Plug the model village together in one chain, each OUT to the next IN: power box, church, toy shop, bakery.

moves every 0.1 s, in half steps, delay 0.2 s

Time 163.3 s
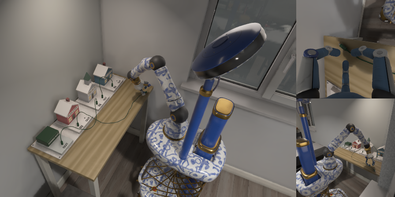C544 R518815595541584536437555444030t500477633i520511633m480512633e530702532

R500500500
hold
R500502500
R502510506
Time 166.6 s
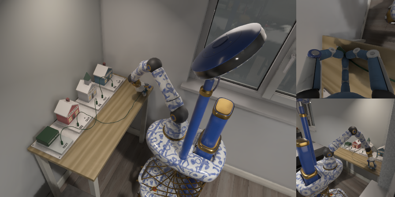C544 R520819600541583537438555444006t500486631i509504632m491504632e529706535

Ri491497495
Rt500504499i490496494m509496494
Ri490496493m510496493
R500498500t500503500i489496493m512496493
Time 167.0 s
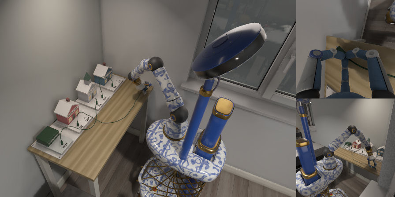C544 R520817600541583537438555444002t500490629i508502632m491502632e530705535

R496490502501506506500t500503499i488496492m513496492
R492480501502514514500t500504498i487495491m513495491
R486470502501520522500t500505498i486495490m514495490
R479466502500522526500t500505497i485494489m515495489
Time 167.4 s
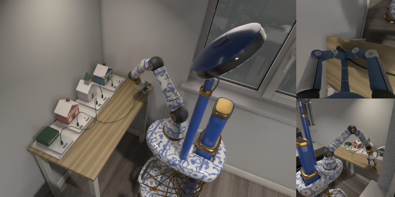C544 R519815600538586535431551449001t500491629i508502633m491502632e531703534

R476464504501524528500t500506497m515494489
R471466504501524528500i484494488m516494488
R468470503501524528500
R467472504503524527500
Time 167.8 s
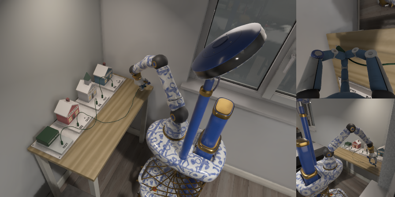C544 R514808601527591531416538461001t500491630i508501633m492502633e537699533

R463474505503526527500
R461476506501526528500
R460478504501524528500
R460480504501522528500t500506496
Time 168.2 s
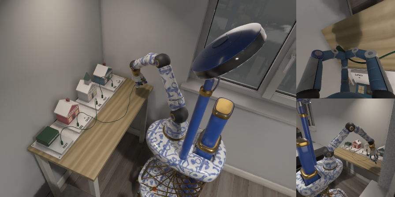C544 R505802602513595528404520480001t500491630i508501633m492502633e540697532

R459482505502524530500
R459484505502524530500
R456484504501524528500
R456484504503524527500
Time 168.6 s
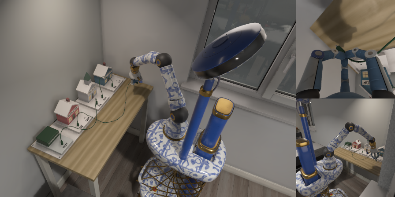C544 R496798603498596528400499498001t500491630i508501633m492502633e542695532

R457486506503524527500
R457488506501524528500
R457490506501524528500
R457492506504524529500
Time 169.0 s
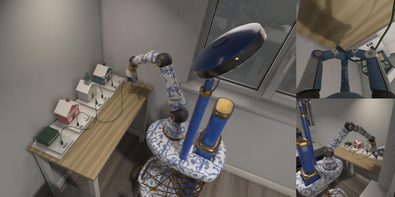C544 R484795604483593532405476518001t500491630i508501633m492502633e541695531

R455492506504524529500
R457492506501524528500
R457494506501524528500
R457496506504524529500
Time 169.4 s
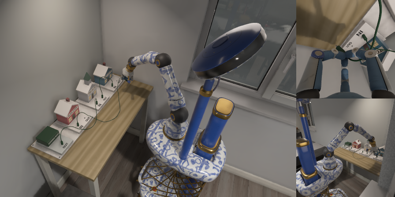C544 R475793606471588537417457535001t500491630i508501633m492502633e539695531

R459498507504524529500
R462500508501524528500
R465500509501524528500
R466502508503524527500
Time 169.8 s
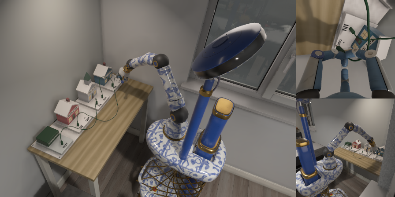C544 R467793607462581544433443547001t500491630i508501633m492502633e536696529

R474504509503520523500
R480504509502518521500
R490504507501514517500
R493502503500510511500
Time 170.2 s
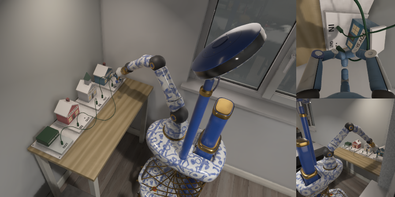C544 R460793610455573552454431556001t500491630i508501633m492502633e531698528

R497502503502504506500
hold
hold
hold
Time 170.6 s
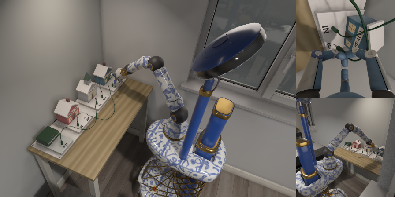C544 R459794610454571554458429557001t500491630i508501633m492502633e530699528

R501512517
R502526534503500501500
R502536545503500503500
R500538546506500504500
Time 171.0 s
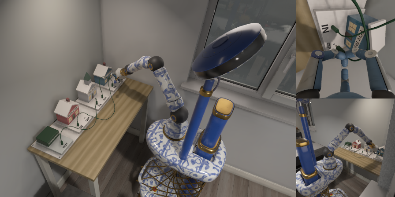C544 R459797615454570555459428556001t500491630i508501633m492502633e529702531

R502536540
R502532530503500503500
R500522520
R501514513503500501500
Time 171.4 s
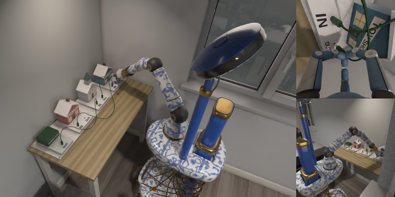C544 R460804623453567557460426555001t500491630i508501633m492502633e529710539

R500506504
hold
R500498500
R500500500
